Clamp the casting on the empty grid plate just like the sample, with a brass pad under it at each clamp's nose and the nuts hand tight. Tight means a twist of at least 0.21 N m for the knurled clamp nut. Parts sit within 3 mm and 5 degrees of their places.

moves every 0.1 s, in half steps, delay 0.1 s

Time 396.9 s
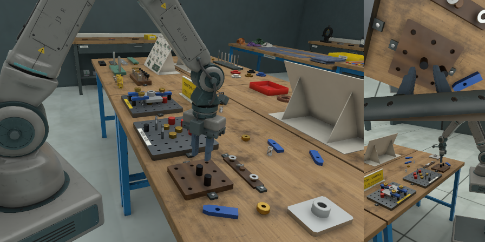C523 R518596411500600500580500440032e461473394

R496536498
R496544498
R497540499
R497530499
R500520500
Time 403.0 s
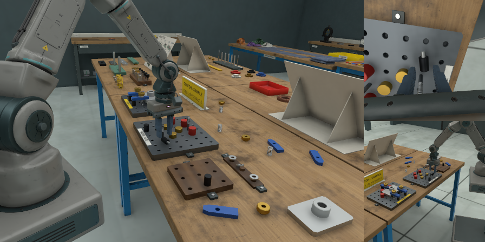C523 R489604459500600500418500442032e438480427

R500522500
R500510500
R500502500500500500468
hold
R500500500
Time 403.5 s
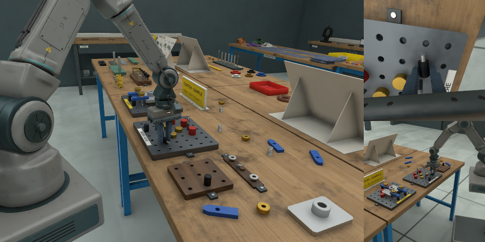C523 R489608459499600501418500443019e440482429

hold
R500498500
R500488500
R502478499500498500500
R502466496499492498500
R504462495499480498500
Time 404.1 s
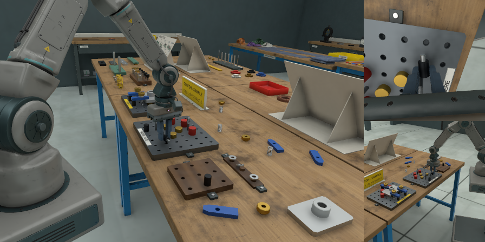C523 R489604458500600501419500441019e439480427

R509474492500458500500
R518490487500434500500
R522500483500416500500
R521500481500408500500
R520500482500416500500
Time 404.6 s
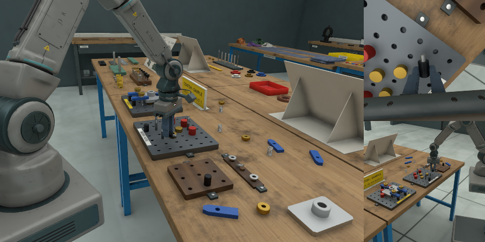C523 R493601455500600500460500408019e442478422

R518500487502432499500
R509506492502456499500
R504514495500478500500
R501520497500492500500
R500520500
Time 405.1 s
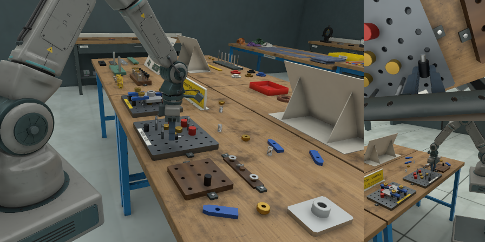C523 R496603453499600501503501400019e449478418

R500518500
R500518500
R501514502
R500508500
hold
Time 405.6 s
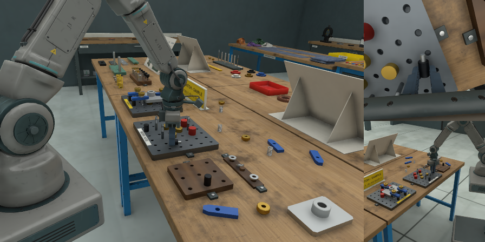C523 R496608453500600501504501400019e451480420

hold
hold
R500500500500498500517
hold
hold
hold
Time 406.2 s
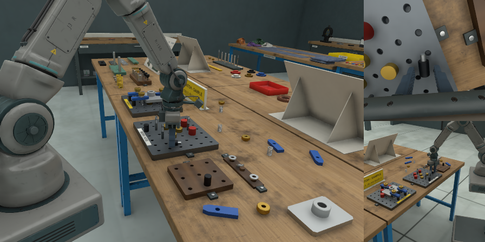C523 R496608453500600501505501400036e451480420

R500490500
R500474500
R500462500
R500458500
R500468500
hold
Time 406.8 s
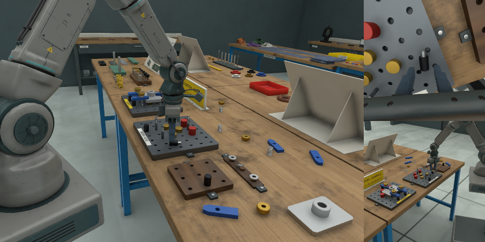C523 R496601453500600501504501400036e448477417

hold
R502500499
hold
hold
R500488500498500497500
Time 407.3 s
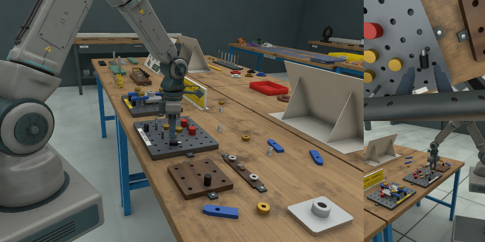C523 R496599453500600501504501400036e448476416

R498478501499502491496
R497482499500502477500
R501492497500500463500
R500498500499500454500
R500500500501500449500
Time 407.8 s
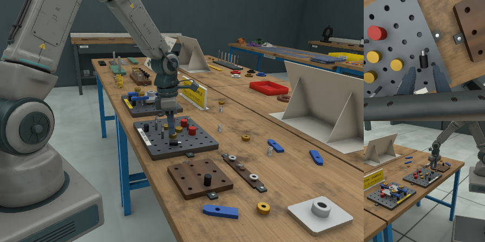C523 R496596453515599501504500400032e440473416

R500502500502500451500e395518554
R498502501502500455500
R500500500501500465500
R500498500499500478500
R502498499
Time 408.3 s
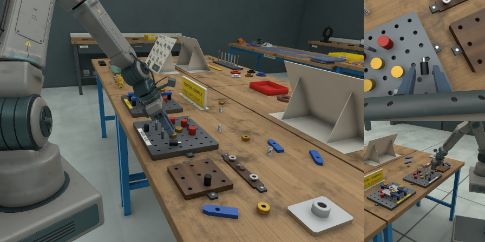C523 R496596453552585502504500400032e413478428

hold
hold
hold
R501522502502500499500
R501542502502502499500
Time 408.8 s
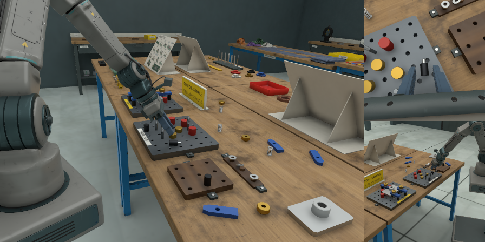C523 R496596453556583501504499400032e409480430

R501548502
R501542502
R500532500
R500522500
R500510500
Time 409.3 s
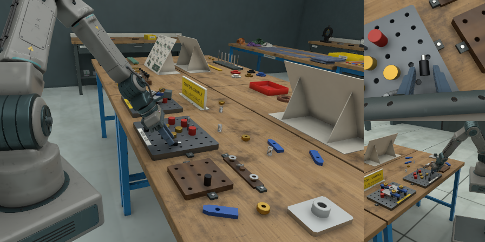C523 R496607453556583501503500400032e411489440

R499504498500500500468
hold
R500500500
hold
R500496500
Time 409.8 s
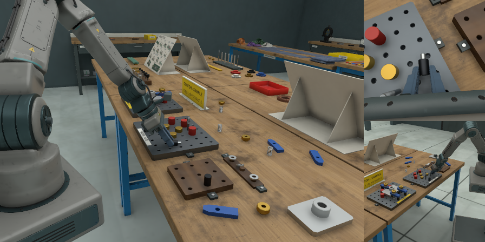C523 R496608453556583501503500400019e411489440

R500488500
R498474501500494500500
R497444502497480506500
R492420502492464514500
R492416502483448519500
